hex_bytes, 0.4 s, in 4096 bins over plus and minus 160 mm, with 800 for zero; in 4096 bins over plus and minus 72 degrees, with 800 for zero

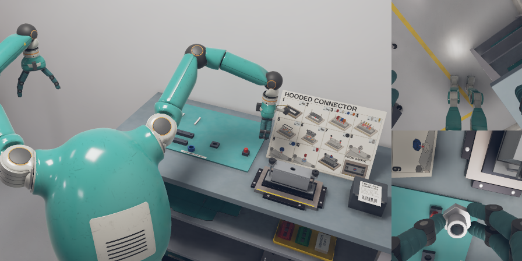R 307 868 1321, -1 100 0, -15 0 -99, 22, tips 0 -20 145, 12 19 146, -12 19 146. L -613 758 1429, 0 100 0, 89 0 46, 126, tips 0 75 145, 12 -74 147, -12 -74 147. Base. Camera 1031, 2 55 84, 100 -4 0

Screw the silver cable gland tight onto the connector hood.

A67ABA86D7F3802633F02800800800800800800800800800800800800800800800000800800800800800800800800800800800800
